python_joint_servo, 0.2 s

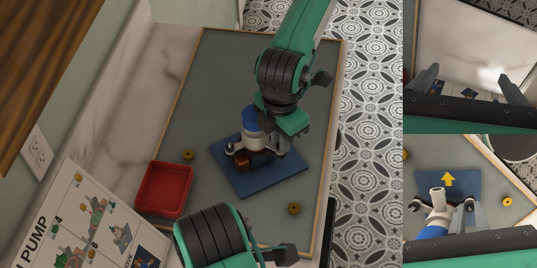R joints 93 48 -94 119 -89 87 -150, 498 -190 109, -1 0 -100, -66 76 1, 17. L joints 91 41 -77 103 -87 103 -117, 574 184 210, 0 0 -100, 0 100 0, 110. Torso joints 692. Base. Camera 495 464 980, 15 -60 -78, -99 -11 -10
right.servo_j([1.617, 0.835, -1.649, 2.071, -1.560, 1.514, -2.622])
right.gripper.move(0.017)
left.servo_j([1.582, 0.709, -1.342, 1.797, -1.511, 1.798, -2.045])
left.gripper.move(0.110)
torso.move(0.692)
base.move(0.000, 0.000, 0.000)

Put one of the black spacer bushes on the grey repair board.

right.servo_j([1.660, 0.836, -1.637, 2.069, -1.513, 1.539, -2.574])
right.gripper.move(0.000)
left.servo_j([1.577, 0.710, -1.345, 1.799, -1.515, 1.793, -2.045])
torso.move(0.695)
